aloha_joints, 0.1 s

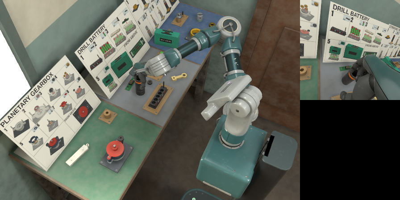R joints 121 58 -111 123 -112 84 -75, 515 -193 195, 10 14 -98, 81 -58 0, 33, tips 15 14 124, 15 80 125, 6 43 74, -10 40 66, -22 39 59. Torso joints 667. Base. Camera 39 548 1265, 29 -51 -81, -88 -47 -2
[2.111, 1.005, -1.936, 2.155, -1.955, 1.463, -1.311, 0.34, 0.015, 0.014, 0.124, 0.015, 0.080, 0.125, 0.006, 0.043, 0.074, -0.010, 0.040, 0.066, -0.022, 0.039, 0.059, 0.667, 0.000, 0.000, 0.000]

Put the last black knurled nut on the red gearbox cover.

[2.090, 1.137, -1.962, 2.106, -1.993, 1.377, -1.567, 0.34, 0.015, 0.014, 0.124, 0.015, 0.080, 0.125, 0.006, 0.044, 0.074, -0.010, 0.041, 0.066, -0.021, 0.039, 0.059, 0.667, 0.000, 0.000, 0.000]
